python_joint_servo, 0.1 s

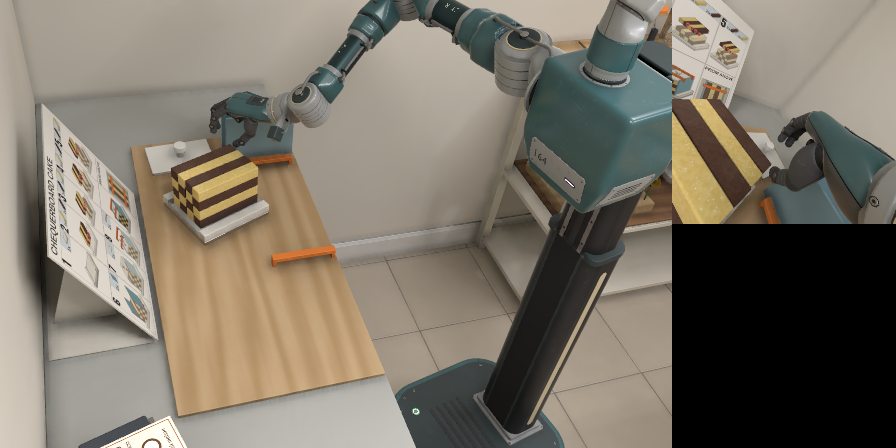R joints 73 87 -106 106 4 -62 113, 479 -554 148, 28 -35 -89, 58 -68 45, 40, tips 15 20 124, 23 74 125, 6 74 125, -10 40 66, -21 39 59. Torso joints 765. Base. Camera 975 659 1128, -41 -61 -68, -87 48 10
arm.servo_j([1.276, 1.525, -1.857, 1.853, 0.071, -1.087, 1.974])
arm.gripper.move(0.040)
arm.move_thumb(0.015, 0.020, 0.124)
arm.move_index(0.023, 0.074, 0.125)
arm.move_middle(0.006, 0.074, 0.125)
arm.move_ring(-0.010, 0.040, 0.066)
arm.move_little(-0.021, 0.039, 0.059)
torso.move(0.765)
base.move(0.000, 0.000, 0.000)

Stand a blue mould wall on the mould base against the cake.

arm.servo_j([1.295, 1.569, -1.830, 1.894, 0.099, -1.091, 1.921])
arm.gripper.move(0.039)
arm.move_index(0.023, 0.073, 0.125)
arm.move_ring(-0.010, 0.040, 0.065)
